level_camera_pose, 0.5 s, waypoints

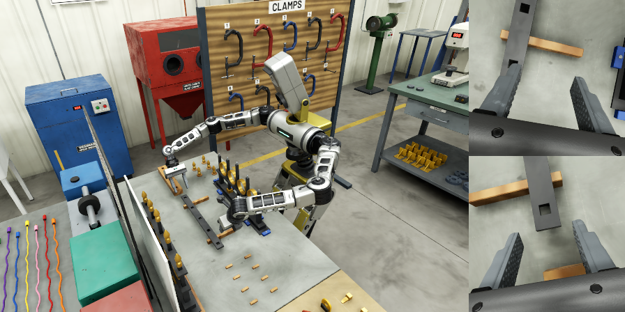R -318 958 1220, 31 79 -53, -86 0 -51, 55. L -63 903 882, -24 87 42, 86 -1 52, 55. Base. Camera 1019, -2 53 85, 100 4 0
R420740555531579447414500449055 L484726471476587542586499552055 B500500500

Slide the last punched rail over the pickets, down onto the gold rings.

R421741554532579447414500449055 L477741460469579553586500551055
